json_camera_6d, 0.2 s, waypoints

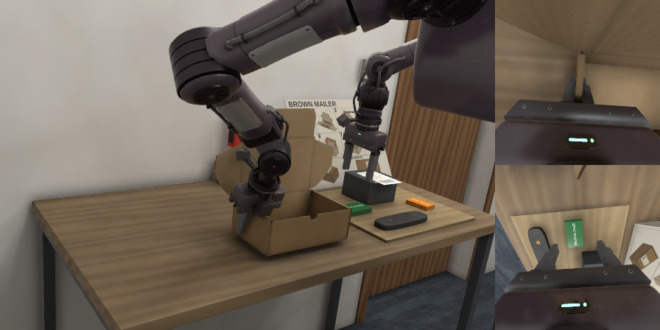R 302 15 1354, -12 93 34, -57 -34 75, 75. L -7 142 1130, -30 77 56, 83 -7 55, 9. Base. Camera 487, 10 -96 -27
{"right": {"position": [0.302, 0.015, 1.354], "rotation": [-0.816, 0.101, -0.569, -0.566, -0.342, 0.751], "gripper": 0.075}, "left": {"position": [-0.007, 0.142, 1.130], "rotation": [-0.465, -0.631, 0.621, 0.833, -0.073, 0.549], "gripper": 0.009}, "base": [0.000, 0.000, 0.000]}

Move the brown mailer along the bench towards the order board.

{"right": {"position": [0.306, 0.015, 1.356], "rotation": [-0.822, 0.095, -0.562, -0.557, -0.344, 0.756], "gripper": 0.075}, "left": {"position": [-0.003, 0.140, 1.131], "rotation": [-0.464, -0.633, 0.620, 0.833, -0.074, 0.548], "gripper": 0.000}, "base": [0.000, 0.000, 0.000]}
